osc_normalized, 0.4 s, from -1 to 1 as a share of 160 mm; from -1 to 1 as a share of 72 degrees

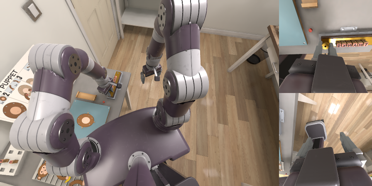R 332 -247 124, 0 0 -100, 0 -100 0, 94. L 372 23 62, -1 -1 -100, 65 -76 0, 23. Base. Camera -3 -25 762, 38 -17 -91, -40 -92 0

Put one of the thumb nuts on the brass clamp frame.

[0.000, 0.000, 0.000, 0.000, 0.000, 0.000, -1.00, 0.000, 0.001, -0.013, -0.006, 0.002, -0.655, 0.99, 0.000, 0.000, 0.000]
